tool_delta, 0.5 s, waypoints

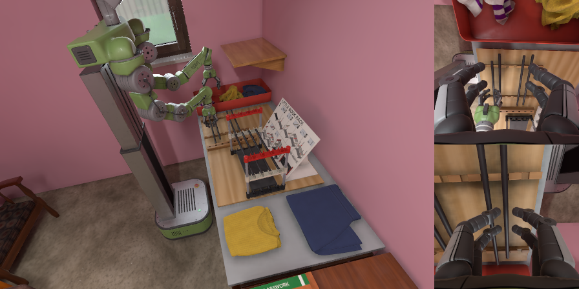R -160 878 1236, 0 100 0, -99 0 -16, 18, tips 19 -17 146, 18 17 147, -18 17 147, -18 -17 147. L -130 701 1451, 2 100 1, 98 -2 18, 74, tips 18 45 147, 18 -45 147, -18 -45 146, -18 45 146. Base. Camera 952, -9 66 75, 99 13 0

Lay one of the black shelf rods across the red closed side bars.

R501498539500500499499t500500500i500501500m500500500r500500500 L498501500500500500501t500500500i500500500m500500500r500500500
